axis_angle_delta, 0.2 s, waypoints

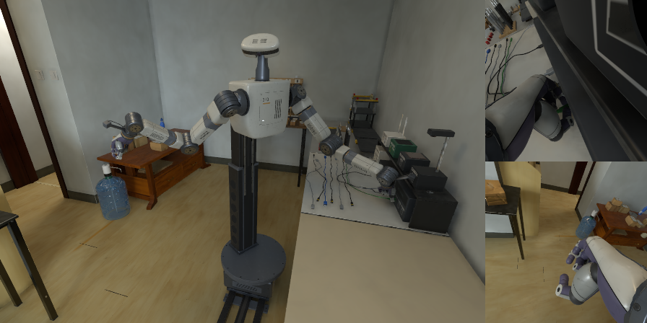R -191 -692 288, 5 -33 -94, -99 -13 0, 11, tips 17 28 106, 17 66 108, 7 43 74, -10 40 66, -21 39 59. L 590 461 24, 25 16 -95, 56 -83 0, 0, tips 18 -39 106, 19 -58 109, 7 -46 63, -10 -44 55, -23 -42 50. Base. Camera 1029 -828 719, -75 54 -39, 59 81 -1

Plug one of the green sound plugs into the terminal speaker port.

right position: 0.1 0.0 0.0; rotation: -0.04 0.63 -0.78 0.2; gripper: 1.2; thumb: 0.0 0.0 0.0; index: 0.0 0.0 0.0; middle: 0.0 0.0 -0.1; ring: 0.0 0.0 0.0; little: 0.0 0.0 0.0
left position: 0.1 0.0 0.0; rotation: 0.44 -0.89 0.16 0.3; gripper: 1.3; thumb: -0.1 1.0 0.0; index: -0.2 -0.8 -0.2; middle: 0.0 0.1 0.6; ring: 0.0 0.2 0.6; little: 0.1 0.2 0.5
base: 0.0 0.0 0.0
